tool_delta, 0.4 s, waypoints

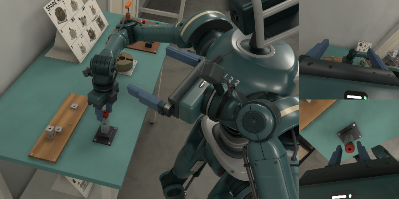R -97 733 707, 0 100 0, 50 0 86, 42. L 37 330 439, -78 7 62, 59 -23 77, 110. Base. Camera 852, 6 68 73, 100 -9 0

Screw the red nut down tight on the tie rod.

R498502463502501500519 L500500500 B500500500
